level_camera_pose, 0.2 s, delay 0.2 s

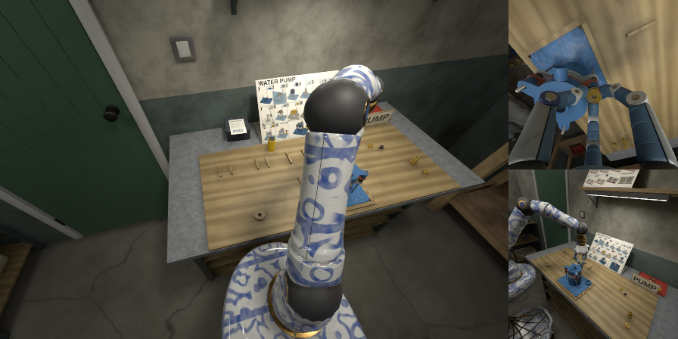R 315 535 527, 0 100 1, 66 -1 76, 19, tips 0 -17 146, 17 10 147, -14 9 146. Base. Camera 704, 0 77 64, 100 0 0
R579634382500600501566499576019t500500500i500500500m500500500 B500500500

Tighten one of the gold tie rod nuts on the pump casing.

R578634382500600501600500494004t500511495i484491492m513492492
